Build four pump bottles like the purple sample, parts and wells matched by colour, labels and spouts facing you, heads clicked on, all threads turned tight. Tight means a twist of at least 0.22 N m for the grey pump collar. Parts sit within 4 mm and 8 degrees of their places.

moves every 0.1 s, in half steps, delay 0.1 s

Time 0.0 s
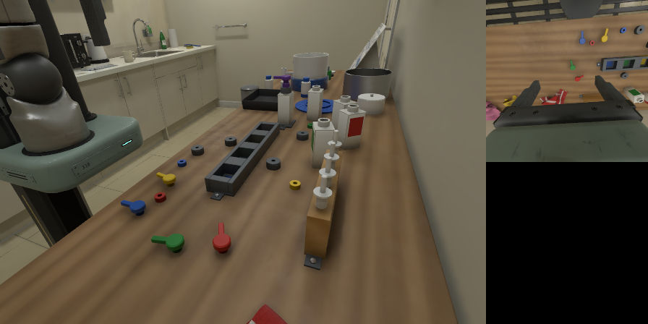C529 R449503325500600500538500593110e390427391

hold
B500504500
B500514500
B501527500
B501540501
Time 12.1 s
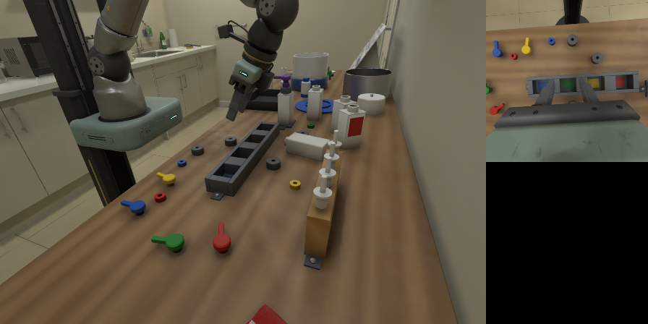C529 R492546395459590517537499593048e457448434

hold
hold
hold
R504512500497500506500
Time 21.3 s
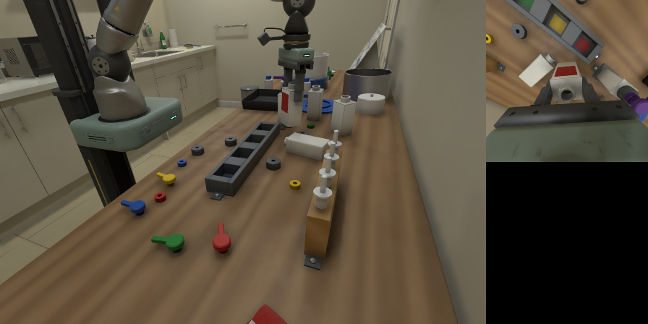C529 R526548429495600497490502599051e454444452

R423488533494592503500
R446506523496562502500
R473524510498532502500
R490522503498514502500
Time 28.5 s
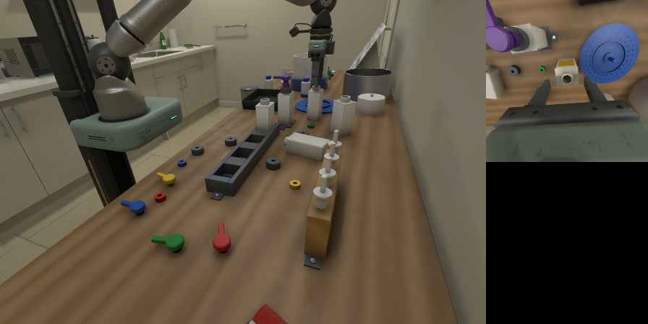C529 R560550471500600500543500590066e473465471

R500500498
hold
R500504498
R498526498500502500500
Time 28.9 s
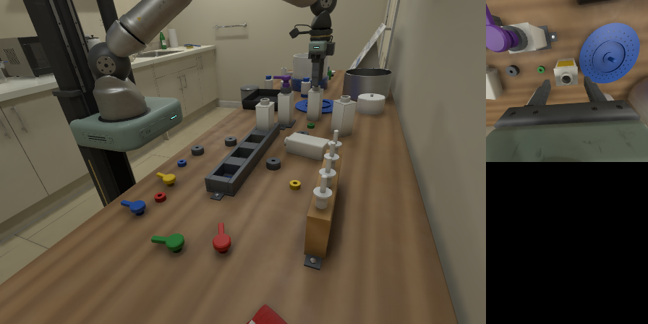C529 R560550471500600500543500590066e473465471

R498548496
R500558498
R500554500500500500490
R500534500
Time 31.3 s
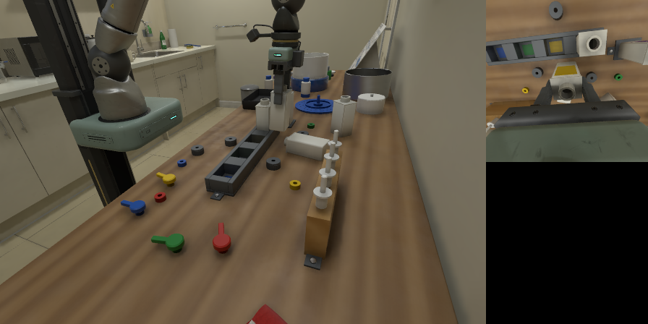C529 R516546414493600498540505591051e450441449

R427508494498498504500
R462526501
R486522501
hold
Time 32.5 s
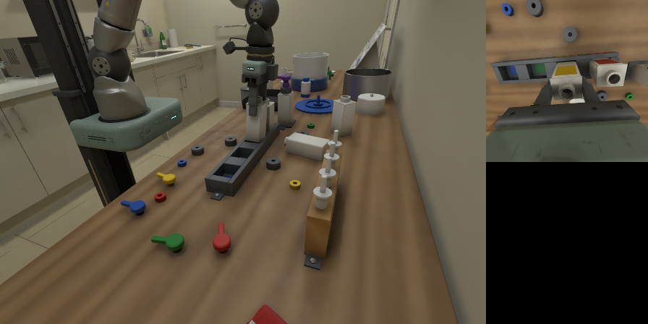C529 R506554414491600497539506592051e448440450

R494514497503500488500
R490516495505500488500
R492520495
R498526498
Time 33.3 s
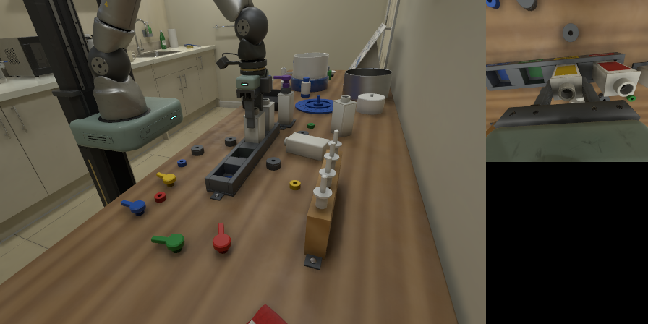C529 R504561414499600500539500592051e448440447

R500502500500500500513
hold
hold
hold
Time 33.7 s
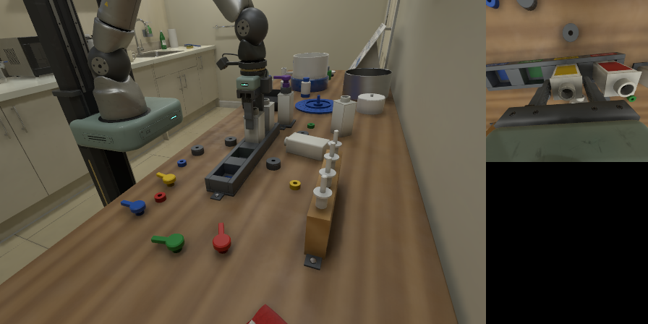C529 R504561413499600500540500592064e448440447

R500494500
R500472500
R500446500
R506432501500506500500
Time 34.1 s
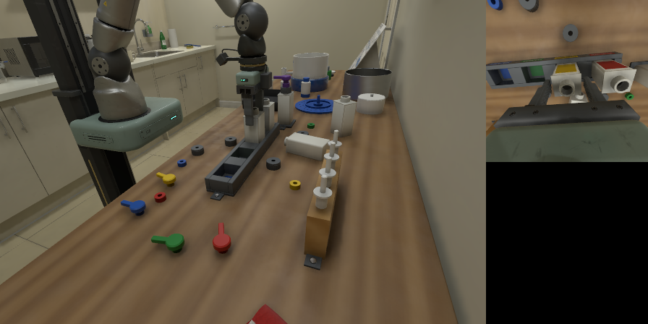C529 R504557413499600500539500592064e447439447

R516432505500518500500
R545454514500546500500
R572482522500574500500
R593498526500590500500
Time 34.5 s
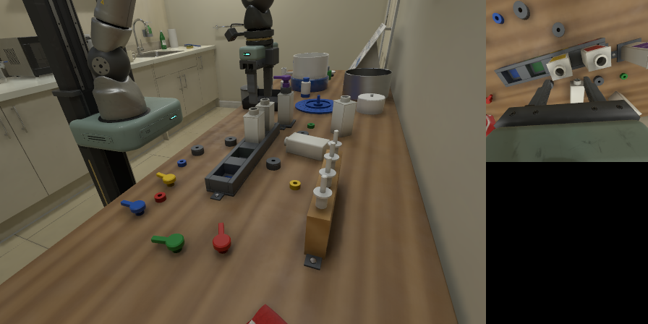C529 R514545416500600500568500574064e446438451

R599500529500600500500
R603500531500604500500
R603502529500604500500e574562542
R601500529500604498500
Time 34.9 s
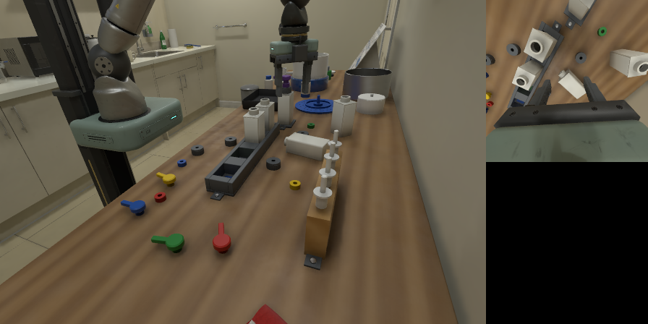C529 R533545422499600500599501515064e458447457

R603500531498604498500
R603500529500604498500
R601502527500602498500
R595502526500598500500
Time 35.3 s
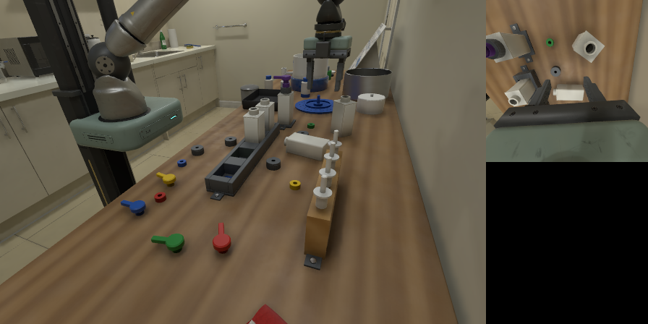C529 R559545430500600500574500433064e477468463

R586506522500586500500
R558520515500558498500
R529530507500530498500
R510520503500514498500
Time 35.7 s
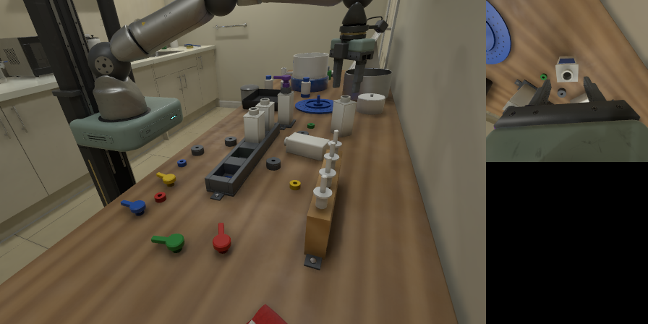C529 R571548433499600500538500408064e485483460

hold
hold
hold
R500526498
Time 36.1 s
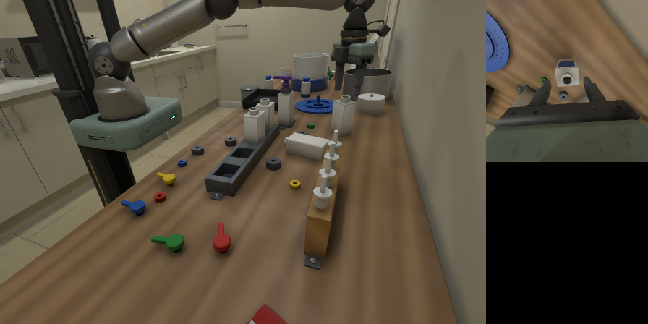C529 R572550433500600500534500406064e486485460

R498550498502498498500
R498562498
R500552498500500500493
R500532500
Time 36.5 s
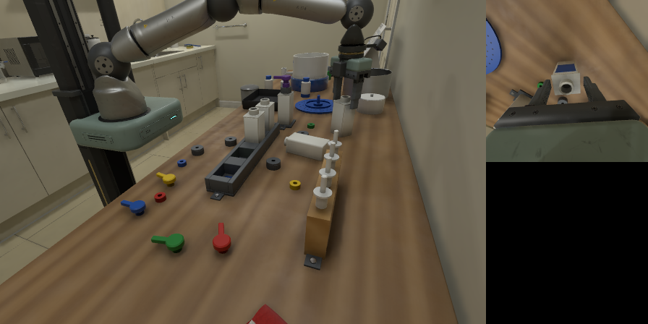C529 R571560433500600501535501406064e486486461

R500512500
hold
R500500500500500500491
hold
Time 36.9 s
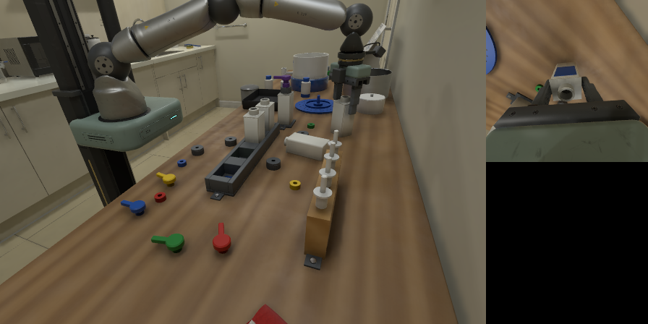C529 R572563433500600501535500406051e487488461

hold
hold
R489482491500490500496
R474466478500478500500
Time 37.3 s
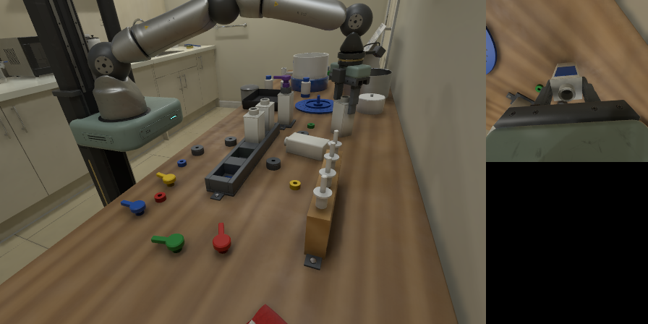C529 R571562432500600500538500407051e486487461

R450466456500458502500
R430480434498440502500e469436493
R420484417500430502500e468436481
R420484413500426504500e469442465
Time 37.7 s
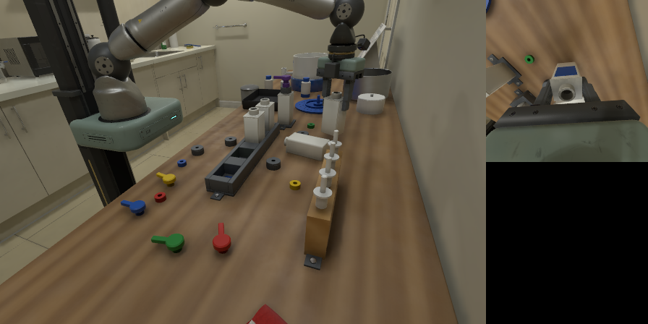C529 R559557421500600500567500426051e482476460

R424484408500424504500
R426484408500424504500
R426484408500424504500
R422486409500424504500
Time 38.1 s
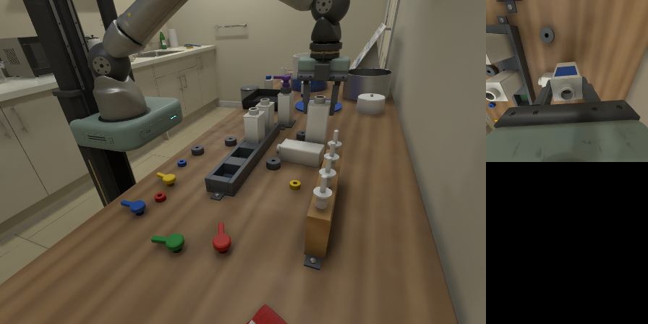C529 R542553401497600500597503474051e474464451

R418484413500424504500
R413484419502424504500
R407484430503424506500
R400484439503424506500
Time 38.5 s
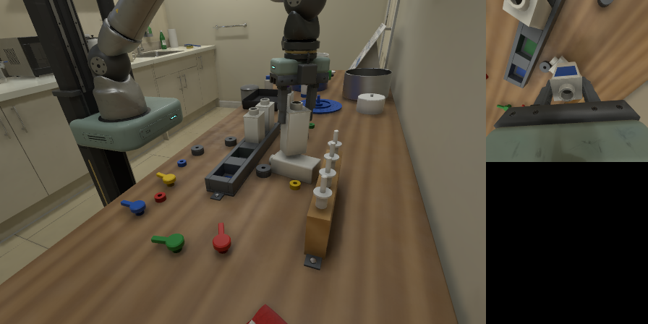C529 R521549381495600498592505538051e463453437

R393484451504424504500
R388484464504426504500
R392488481505430506500
R403494495503438506500
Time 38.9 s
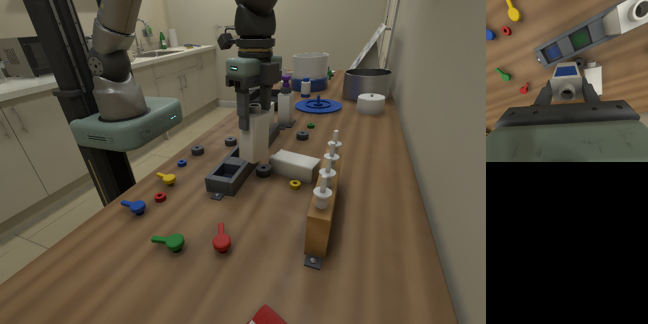C529 R497546373493600498558506581051e448443431

R434512498502458504500
R466526501502478502500
R490522501
R498506500500498500500
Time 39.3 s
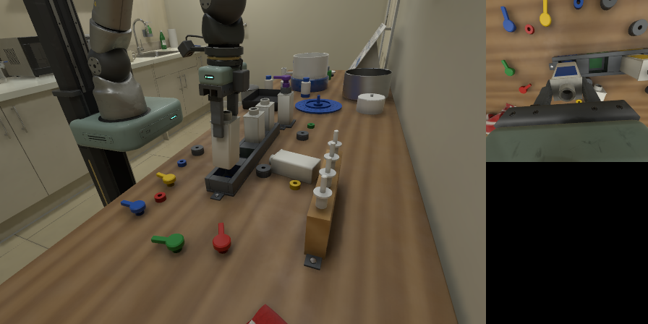C529 R487550373492600498539505592051e443440430

hold
hold
hold
R500512502
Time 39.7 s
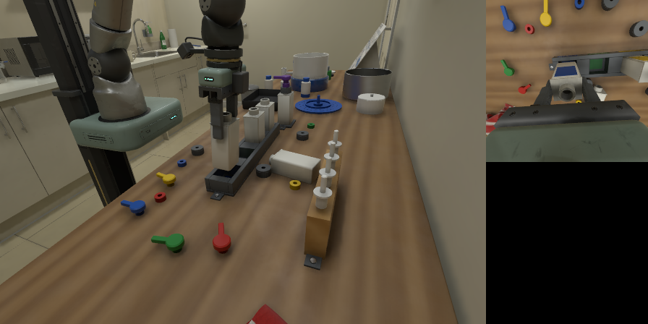C529 R488550373492600498539505592051e443440430

R500524504498500500500
R502520504e514508505
R506510503
R502508502502500496500
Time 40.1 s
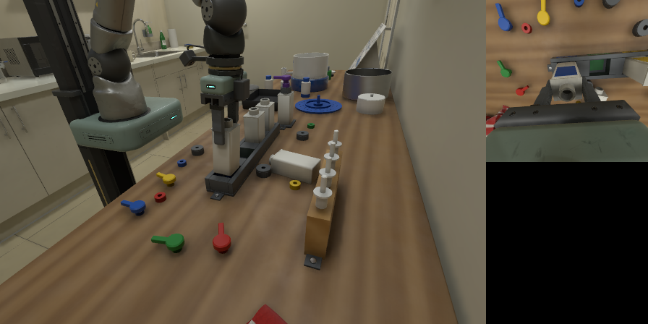C529 R488554373492600497539506592051e445441430

R496510498503500492500
R492512497505500490500
R490516497505500490500
R492522499
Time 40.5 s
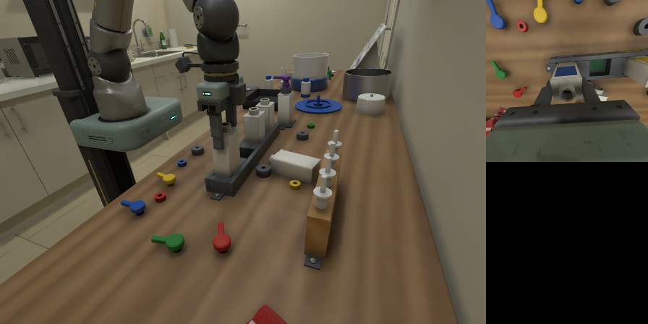C529 R487556373498600499539501592051e444441429

R496526498
R500522500
R500514500
hold
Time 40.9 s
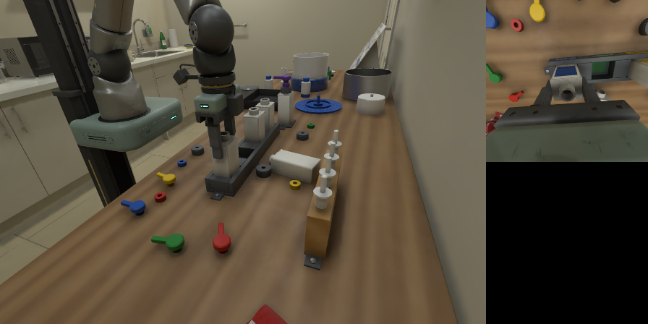C529 R486561373500600500539500592051e444442426

hold
hold
R500500500500500500512
hold
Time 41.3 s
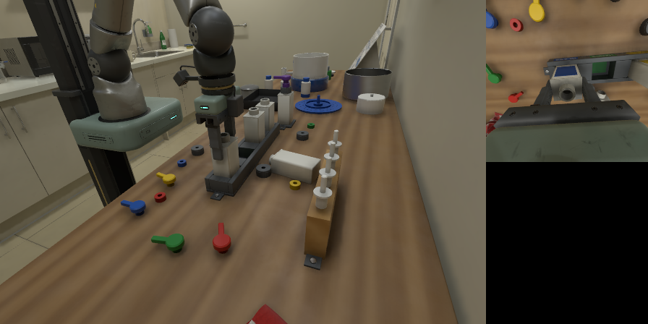C529 R486561373500600500539500592051e445443426

hold
hold
R500486500
R500460500
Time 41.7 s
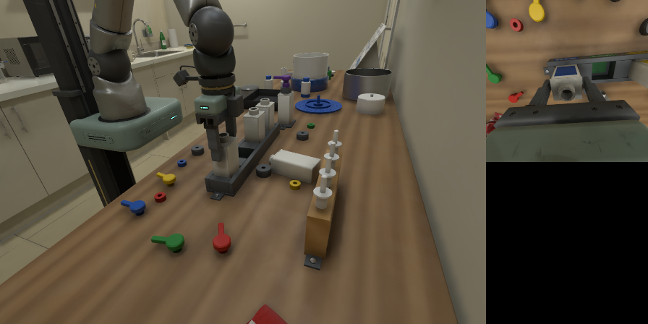C529 R486561373500600500539500592063e445443426

R504438502500502498500
R512428503497502494500
R537442511491506487500
R570472520484512475500
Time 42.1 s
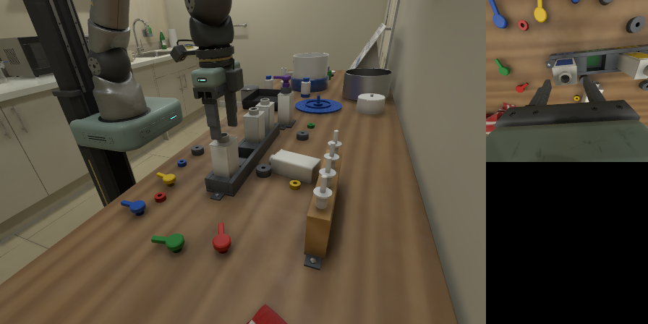C529 R489548373503600498541500591063e439438430

R589510526479516468500
R593544528479518466500
R593566528481518464500
R591574526481516464500
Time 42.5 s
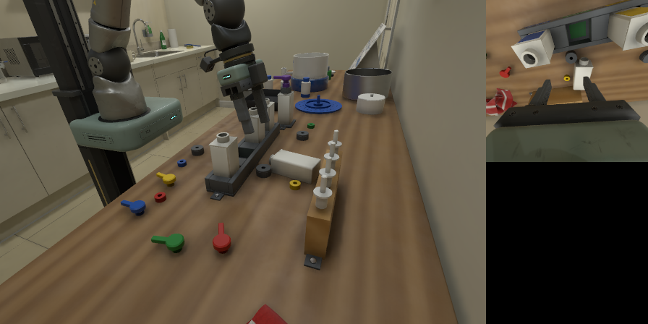C529 R508552379525595482552502585063e440437436

R568568522485512471500
R539562515492506483500
R516544505495504492500
R506520499498502496500
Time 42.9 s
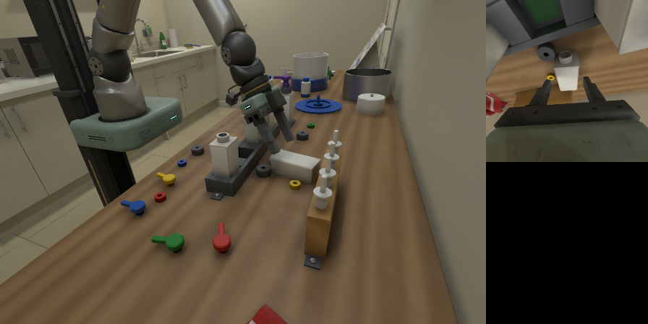C529 R520567383540587471559500581063e451445433

hold
R498500498
hold
R500512500
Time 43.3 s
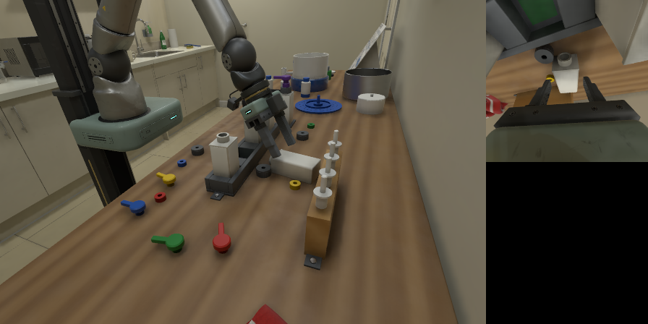C529 R521567383540587470559500581063e451445432

R498534496
R498550496
R498552498
R500538500502500500493
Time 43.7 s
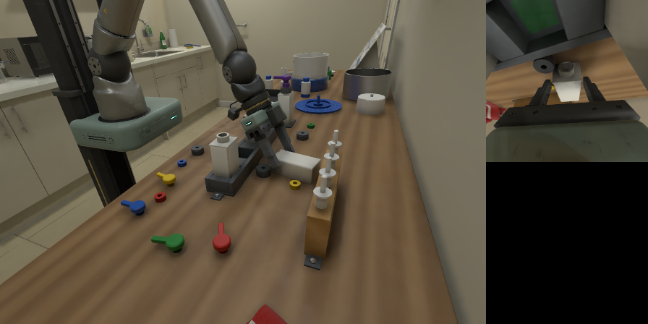C529 R520575382540587470559500581063e454448428

R500518500
R498504500500500500500
hold
hold
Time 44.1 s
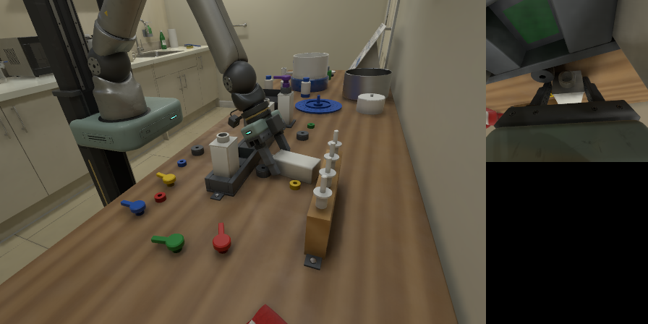C529 R520579382540587471559500581056e456451425

hold
R500500500500500500491
hold
hold
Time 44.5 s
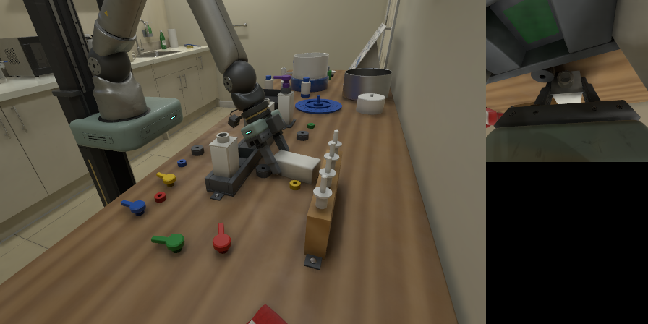C529 R520579382540587471559500581051e456451425

hold
R500500500500500500495
hold
hold
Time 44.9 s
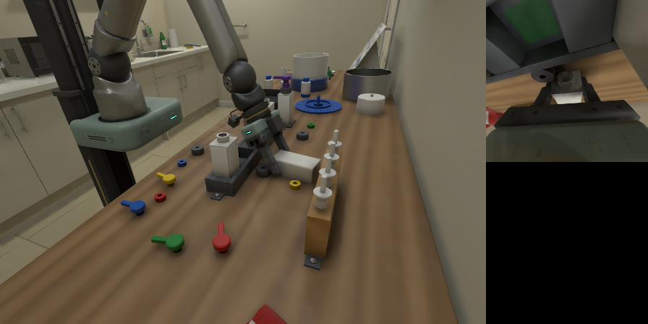C529 R520579382540587471559500581052e456451425

R500468500
R498438502503500506500
R483434510512498525500
R469442517520496546500e506486570
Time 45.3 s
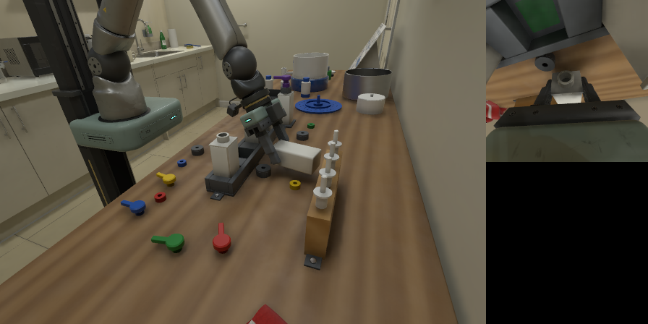C529 R518569383534591475558501581051e453446434

R458446520525494560500e516502547
R448450521530494570500
R444450525535494575500
R440446525539494579500
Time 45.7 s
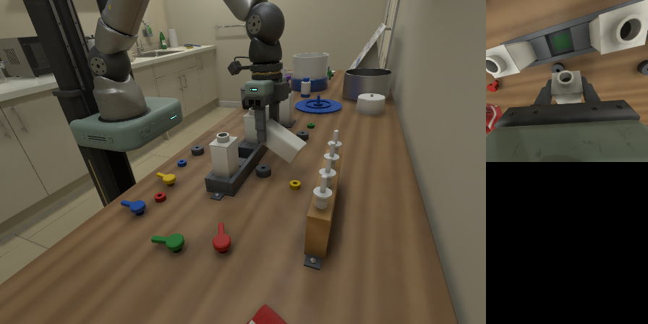C529 R508557388486599497551510585051e459449439

R440442525541494581500
R440448527545494582500
R440460529547496582500
R458488520536498563500
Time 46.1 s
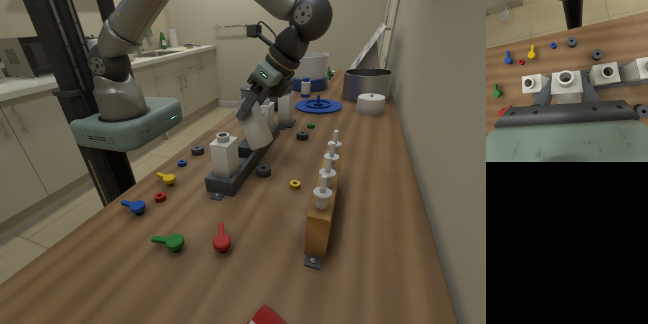C529 R495546394433570524541509591051e471464431

R477516510521498538500
R488520505510498517500
hold
hold
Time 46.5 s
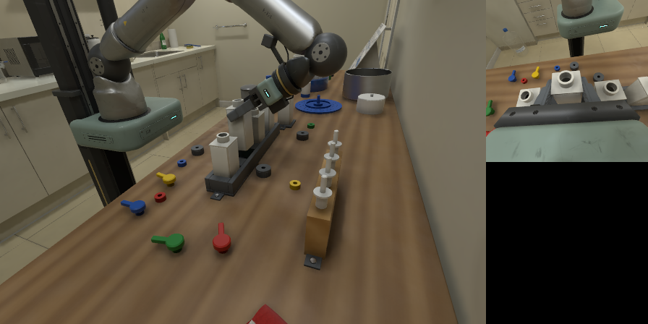C529 R492548396421555529539507592051e476473428

hold
R500514500
R498526500500502500500
R496522504
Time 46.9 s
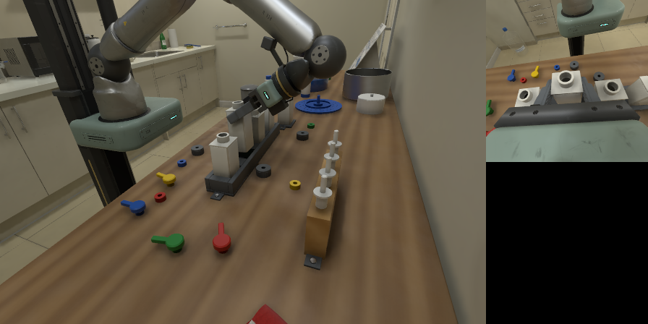C529 R492550396422555529539507592051e476473428

R497510506
R500506504504500500500
R502510498508500503500
R503514492512500505500
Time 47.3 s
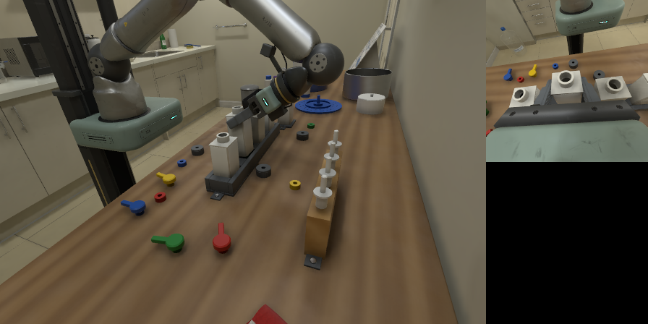C529 R492553396422554530540506592052e477474428

R503516490512500505500
R503522494508500503500
R502528498
R500522500
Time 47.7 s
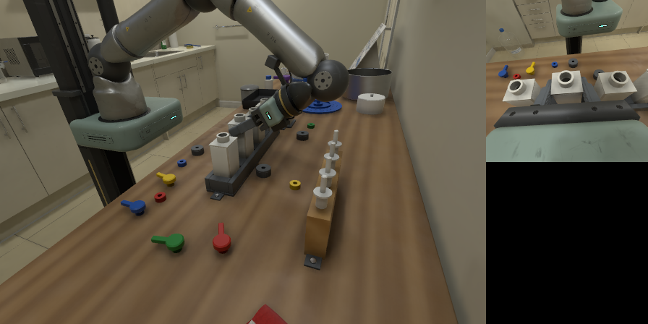C529 R492557395420550534540501592051e479481424

R500512500
R500504500
R500502500
hold
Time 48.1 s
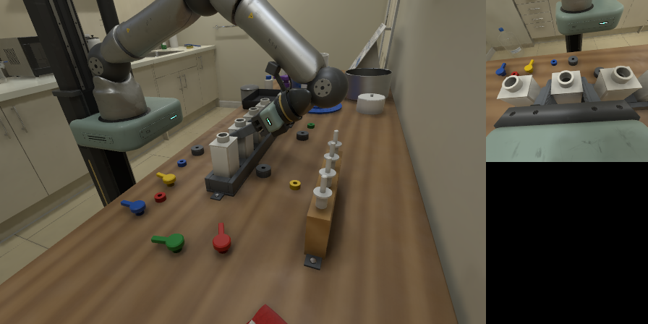C529 R492559395420550534540501592051e479483423

hold
R500502500500500500513
hold
hold
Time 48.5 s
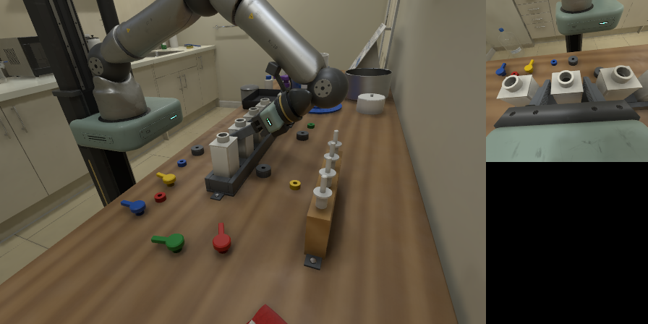C529 R492560395420549534540501592064e479483423

hold
R500484500
R500458500
R502436498500500498500
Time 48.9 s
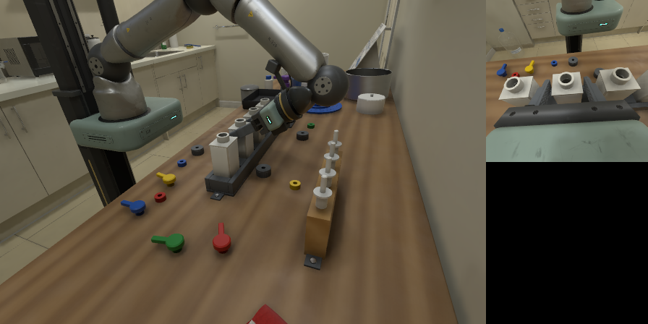C529 R492557395420550534540501592064e479482423

R508428495499500494500
R517436488495500488500e473460490
R547460468488500473500e476474478
R579480445482500455500
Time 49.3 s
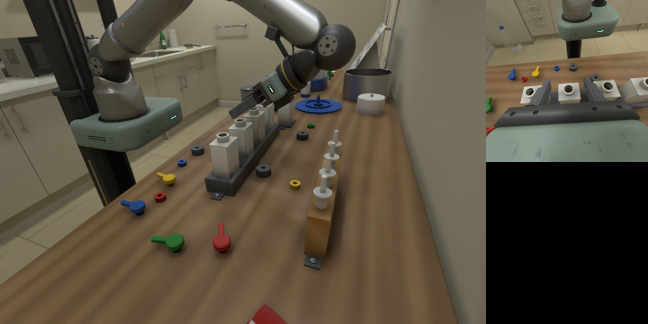C529 R498542391426560531540501592064e473473422

R601494435477498444500
R608500430474498438460
R614500426474498436460
R614498424474500436471
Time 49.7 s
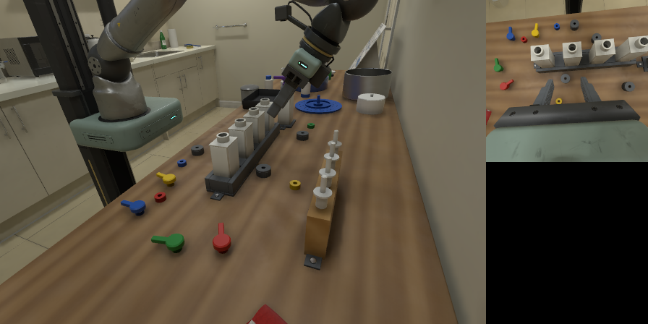C529 R521541376460590517539500592025e471473417

R608498430474500438500
R595502439477498446500
R565518458485498463500
R534532477492500481500
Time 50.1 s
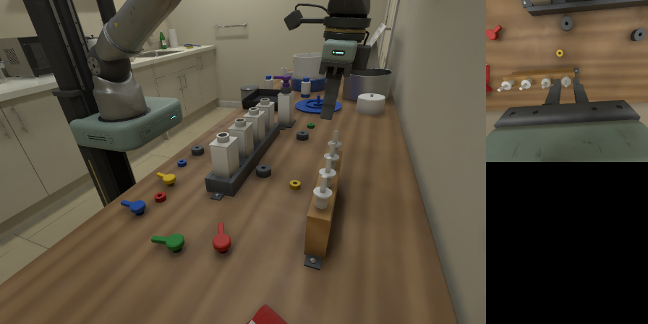C529 R540542363496600502538499593024e470472415

R513524491
hold
hold
hold
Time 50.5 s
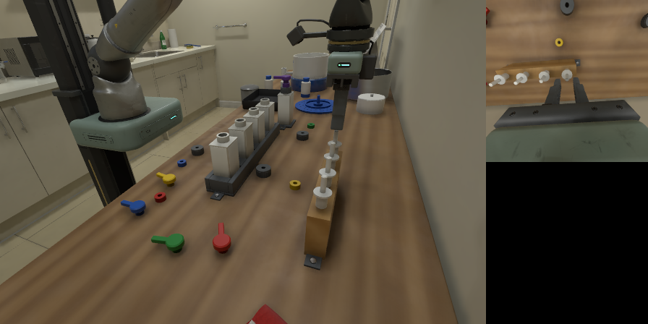C529 R542545362500600501538499592024e470473414

R500518500
R500534500498498498500
R500540502
R500536502500500500489
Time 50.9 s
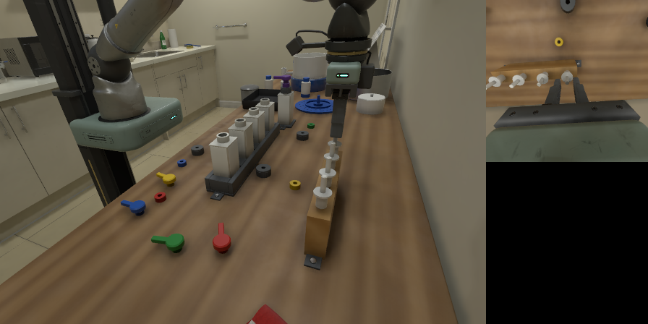C529 R542550362500600500537500593024e470473414

R500524500
hold
hold
hold
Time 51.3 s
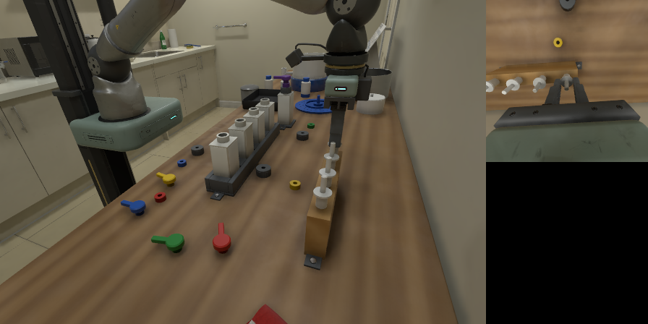C529 R542554362500600500537500593015e471474414

hold
R500500500500500500487
hold
R500500500
